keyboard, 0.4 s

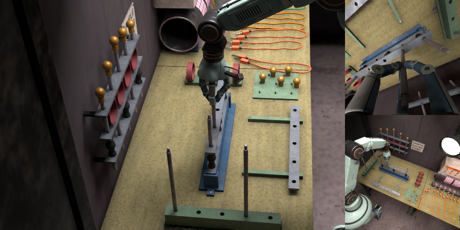R 38 1057 1380, -3 100 0, -94 -3 -34, 5, tips 0 -8 145, 10 6 146, -9 6 146. Base. Camera 1319, -5 63 78, 100 8 0

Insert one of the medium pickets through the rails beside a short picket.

> f30 z15
